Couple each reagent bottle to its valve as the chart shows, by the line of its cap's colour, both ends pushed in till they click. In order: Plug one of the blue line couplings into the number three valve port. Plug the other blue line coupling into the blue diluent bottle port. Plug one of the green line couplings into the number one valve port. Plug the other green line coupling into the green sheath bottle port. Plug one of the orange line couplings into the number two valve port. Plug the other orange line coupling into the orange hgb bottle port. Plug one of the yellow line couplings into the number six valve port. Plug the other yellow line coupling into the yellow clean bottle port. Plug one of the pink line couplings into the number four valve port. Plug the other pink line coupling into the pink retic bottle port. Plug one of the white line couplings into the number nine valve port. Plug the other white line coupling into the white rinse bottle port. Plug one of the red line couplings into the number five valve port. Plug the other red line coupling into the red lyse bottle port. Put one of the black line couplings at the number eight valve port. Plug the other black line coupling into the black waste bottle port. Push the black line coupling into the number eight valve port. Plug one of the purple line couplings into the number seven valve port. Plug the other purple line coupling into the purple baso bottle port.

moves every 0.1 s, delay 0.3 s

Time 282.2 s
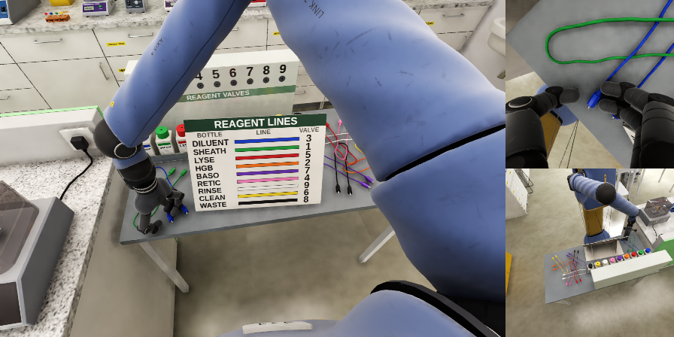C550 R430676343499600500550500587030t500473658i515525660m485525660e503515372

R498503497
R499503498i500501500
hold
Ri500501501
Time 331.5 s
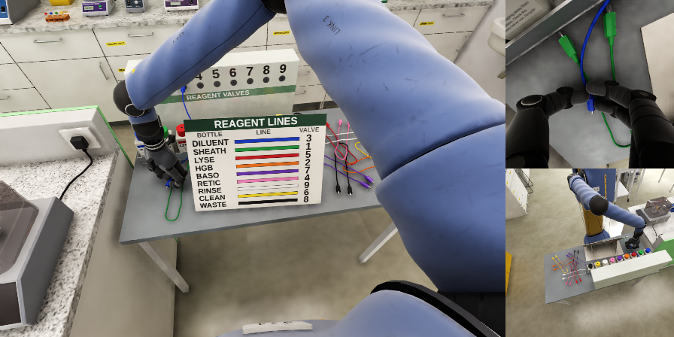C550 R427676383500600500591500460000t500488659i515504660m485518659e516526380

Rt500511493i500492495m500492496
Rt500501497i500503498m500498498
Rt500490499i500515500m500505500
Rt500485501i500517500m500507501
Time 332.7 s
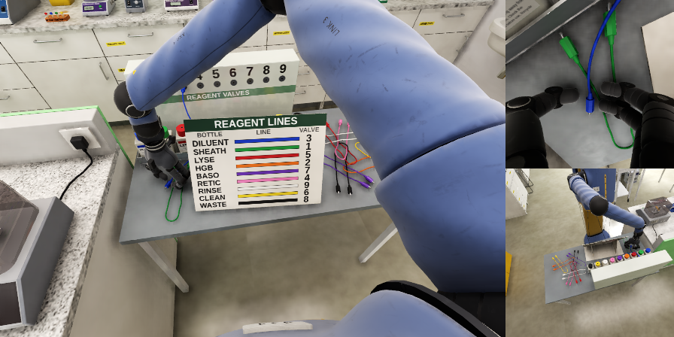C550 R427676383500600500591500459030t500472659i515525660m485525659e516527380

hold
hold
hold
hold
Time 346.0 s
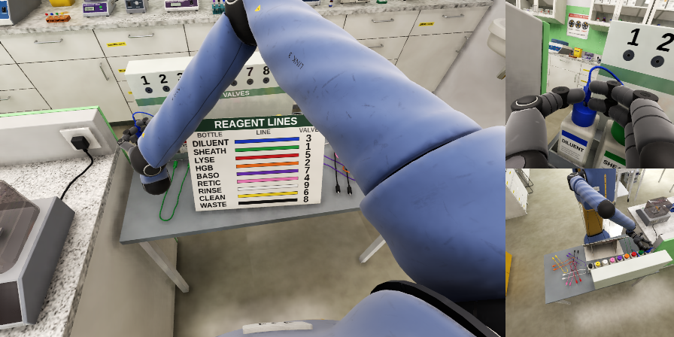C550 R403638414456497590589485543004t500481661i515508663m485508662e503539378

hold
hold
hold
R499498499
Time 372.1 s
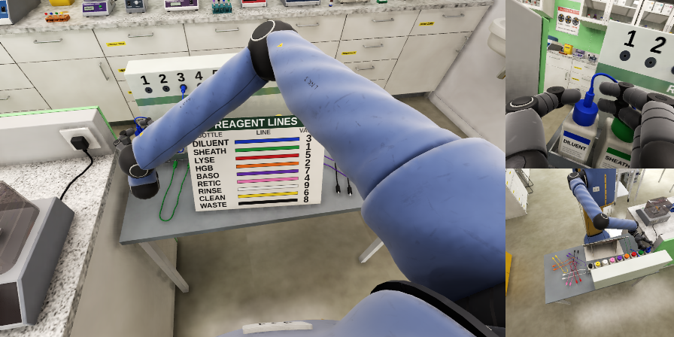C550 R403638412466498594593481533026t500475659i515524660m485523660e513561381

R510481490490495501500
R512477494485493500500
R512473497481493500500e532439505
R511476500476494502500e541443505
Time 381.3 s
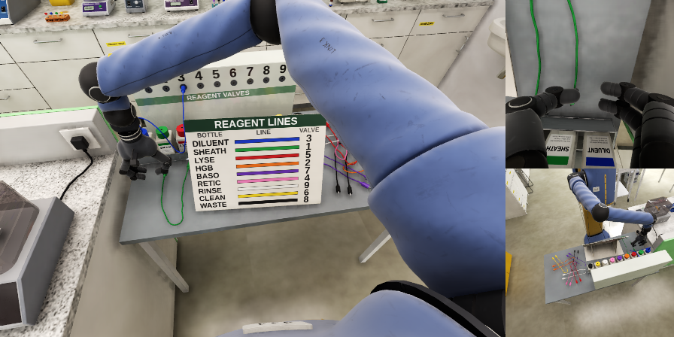C550 R413666382499600500401499486030t500473658i515526660m485525660e514540381

R499496499
R500491499
R501484501500501500500
R503480503
R508483508500501499500e505488500
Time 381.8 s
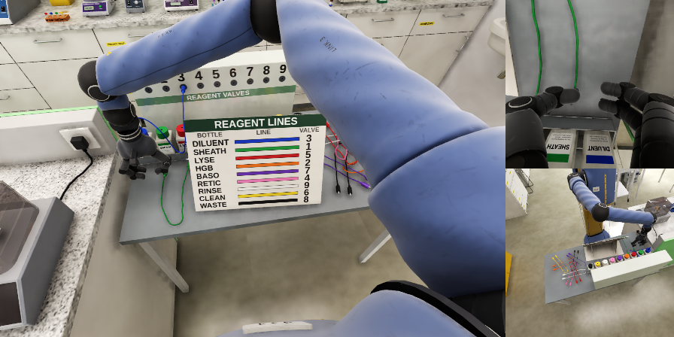C550 R413665382499600500401499486030t500473658i515526660m485525660e514540381

R512489512500502499500e507485500
R512502513e506488500
R510515511500502500500e503500501
R506523505e500514502
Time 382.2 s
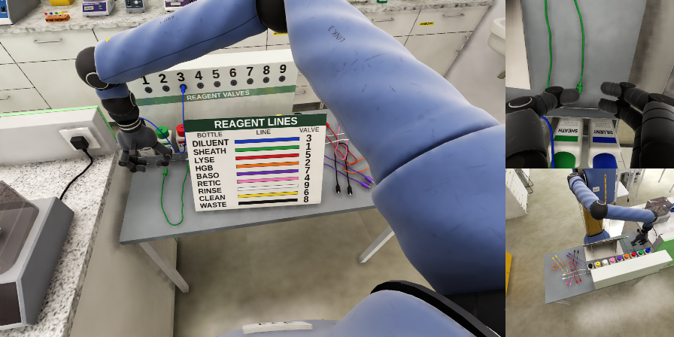C550 R416657385500600500401500487030t500473658i515526660m485525660e517535381

R502524501e496516501
R500519499500500500500e497515501
R499510498e496510500
Re498505500
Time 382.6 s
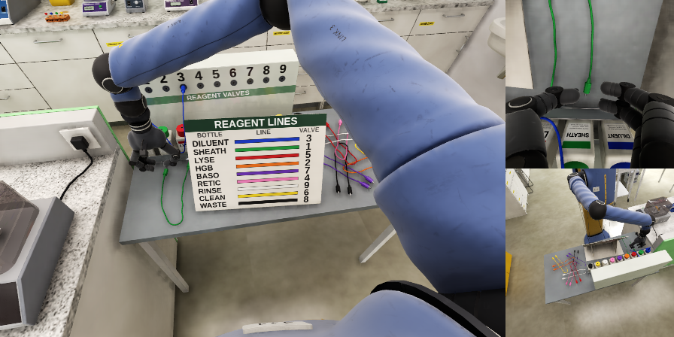C550 R420665389500600500401500490030t500473658i515526660m485525660e518534382

R500500499
R500499499
hold
R499499499
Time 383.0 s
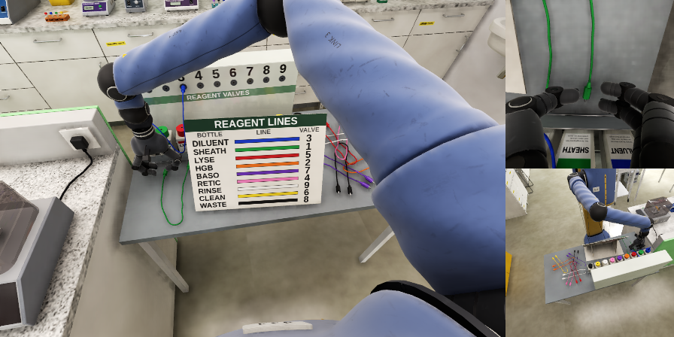C550 R420669389500600500401500490030t500473658i515526660m485525660e518537382

R498501499500501500500
R498504499
R497509499500501500500
R497512499500502499500
R497511498
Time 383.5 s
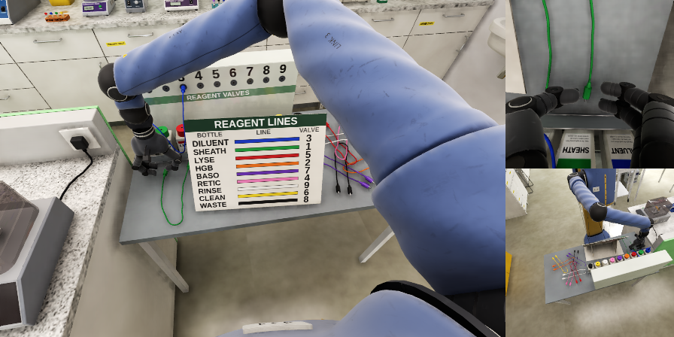C550 R419670389500600500400500490030t500473658i515526660m485525660e517538382

R498508499501500500500
R498506499
R498504499
R498502499
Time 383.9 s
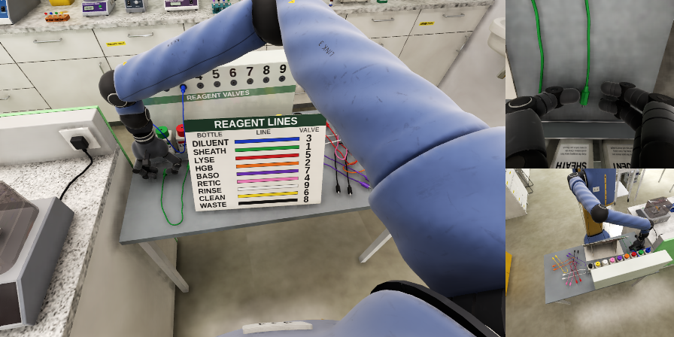C550 R418675389501600499400501492030t500473658i515526660m485525660e515541381

R498501499
R499500499
hold
hold
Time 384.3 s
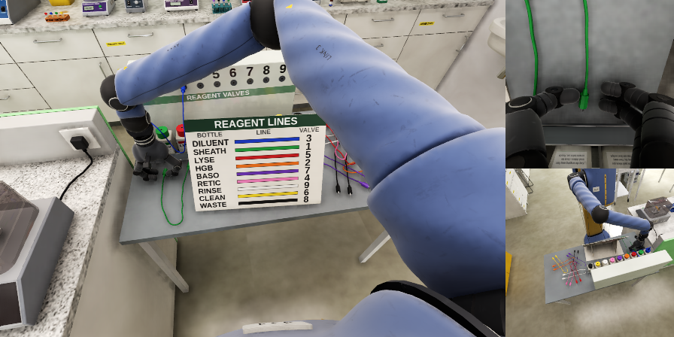C550 R418677389501600500400501492030t500473658i515526660m485525660e514543381

R499501499
R499502499m500501501
R500502499i500501501m500502501
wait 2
R500501499t500505501i500496501m500496501
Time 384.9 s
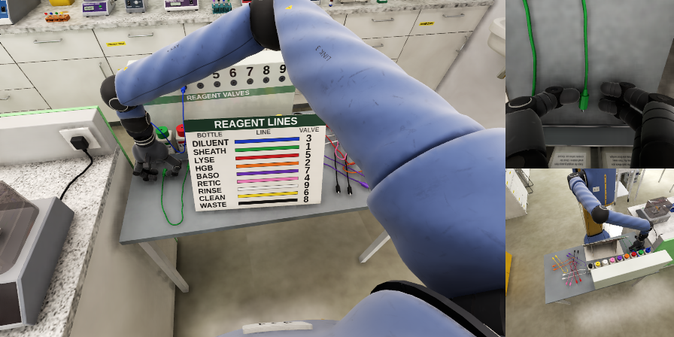C550 R417677390500600500400500492029t500473658i515525659m485525659e514544382

R501499499
hold
Rt500503500i500495500m500495500
Rt500503500i500495500m500495500
Ri500495500m500495500
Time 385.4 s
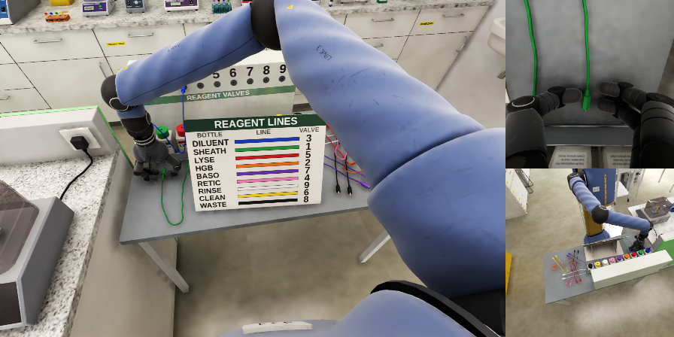C550 R418677389500600500400500492022t500477659i515522660m485522660e515543382

Rt500503500i500495500m500495500
Rt500503500i500495500m500495500
Rt500504500i500495500m500495500
Rt500499500i500495500m500501500
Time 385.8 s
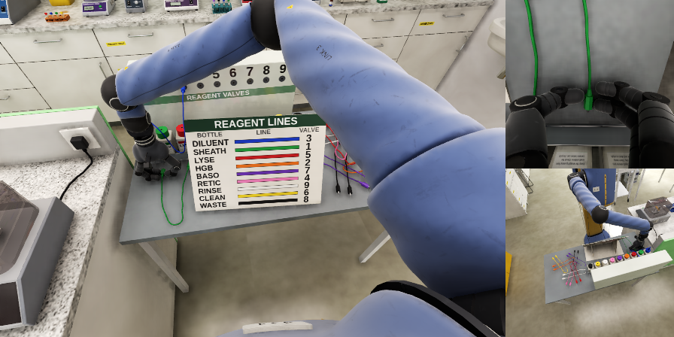C550 R418677389500600500400500492014t500480659i515517660m485517660e515543382

Ri500495500
Ri500495500
Ri500495500
Ri500499500
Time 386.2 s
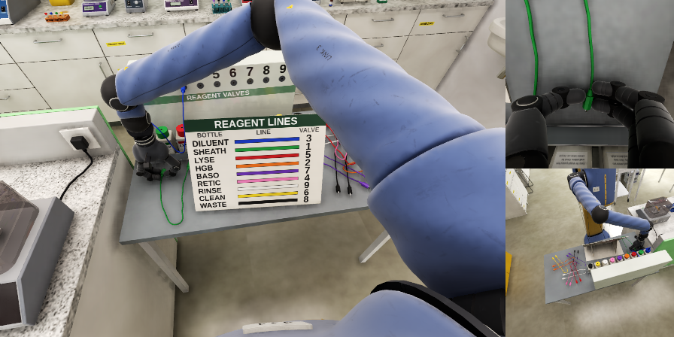C550 R418677389500600500400501492009t500482659i515512660m485514660e515543382

Rt500506498i500498499m500496499
Rt500511495i500495496m500493497
Rt500514493i500492495m500490495
R499499499i500491495
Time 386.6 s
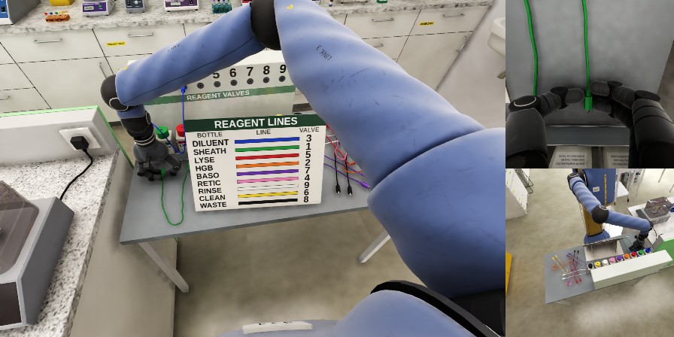C550 R418677389500600500400501492009t500481659i515508660m485516660e515543382

R499497499m500490495
R499495499
R500492499t500508496i500493497m500492497
R500490499m500493497
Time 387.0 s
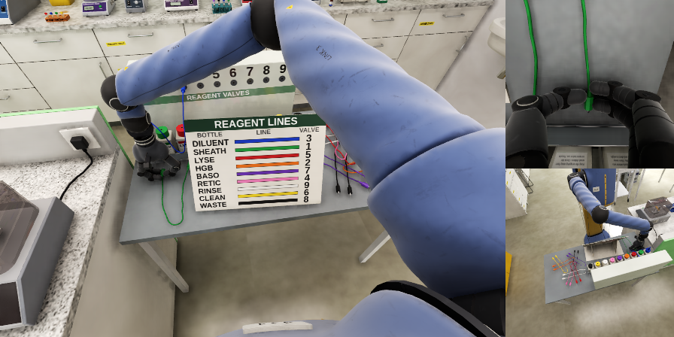C550 R418677389500600500400501492005t500484658i515508659m485515660e515543382

R500489499
R500489499
R499491499
R499494499
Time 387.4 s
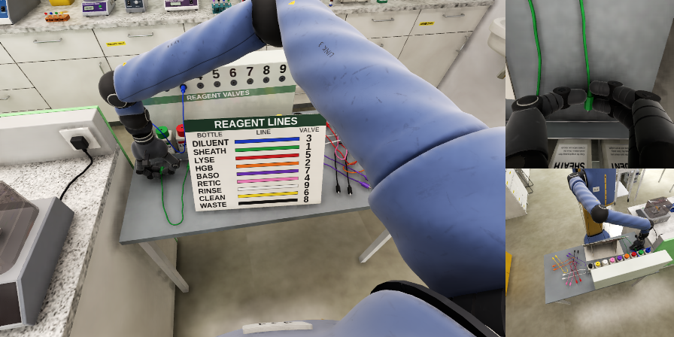C550 R418674389500600500400500492005t500484658i515508660m485515660e515542382

Re497499499
hold
hold
hold
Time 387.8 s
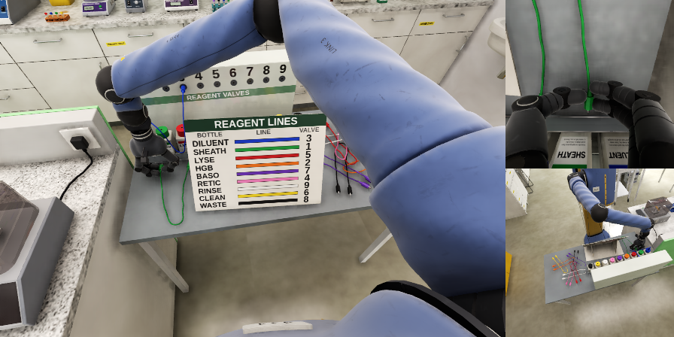C550 R418671389500600500400500492005t500484658i515509660m485515660e516540382

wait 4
R500497499
R501495499
R501489498
R501482498
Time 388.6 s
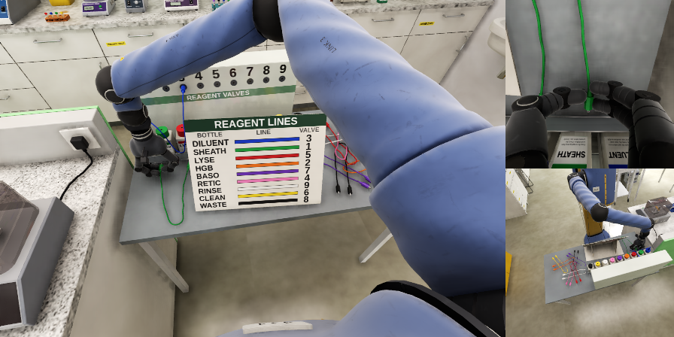C550 R418671389501600500400501492005t500484658i515509660m485515660e516539381

R502472499
R502463499e508477499
R503454499500500500500e507470497
R504449498t500509496i500492496m500492497e510469497
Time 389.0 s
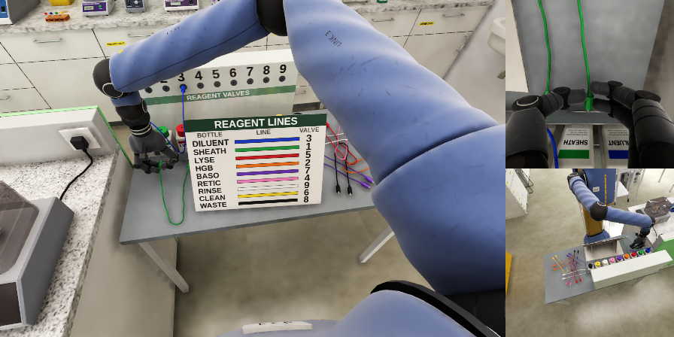C550 R419665389500600500400500492005t500484658i515509660m485515660e517536382

R504447498500500500500t500510495i500491495m500491496e511469496
R503447499t500511494i500490494m500490495e510470495
R503446499500500500500t500512493m500489494e509470494
R503445499e509469493
